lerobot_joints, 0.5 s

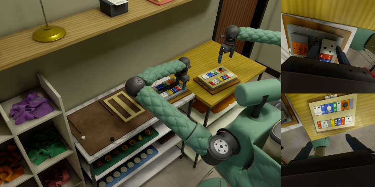R joints 149 66 -120 124 -58 98 -126, 539 -348 1104, 0 0 -100, 0 -100 0, 110. L joints 112 22 -105 108 -73 78 -8, 671 -74 897, 0 0 -100, -100 0 0, 56. Torso joints 469. Base. Camera -345 1020 2130, 61 -44 -67, -58 -81 0
{"right_j1.pos": 149.1, "right_j2.pos": 65.9, "right_j3.pos": -120.4, "right_j4.pos": 123.7, "right_j5.pos": -58.5, "right_j6.pos": 98.5, "right_j7.pos": -126.1, "right_grip.pos": 100, "left_j1.pos": 112.0, "left_j2.pos": 21.6, "left_j3.pos": -105.0, "left_j4.pos": 107.5, "left_j5.pos": -72.8, "left_j6.pos": 77.9, "left_j7.pos": -8.5, "left_grip.pos": 51, "t1.pos": 469.4, "forward.pos": 0.0, "left.pos": 0.0, "turn_left.pos": 0.0}

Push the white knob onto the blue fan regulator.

{"right_j1.pos": 149.1, "right_j2.pos": 65.8, "right_j3.pos": -120.4, "right_j4.pos": 123.7, "right_j5.pos": -58.4, "right_j6.pos": 98.5, "right_j7.pos": -126.0, "right_grip.pos": 100, "left_j1.pos": 115.4, "left_j2.pos": 28.5, "left_j3.pos": -104.2, "left_j4.pos": 110.1, "left_j5.pos": -70.3, "left_j6.pos": 81.4, "left_j7.pos": -12.8, "left_grip.pos": 32, "t1.pos": 468.7, "forward.pos": 0.0, "left.pos": 0.0, "turn_left.pos": 0.0}
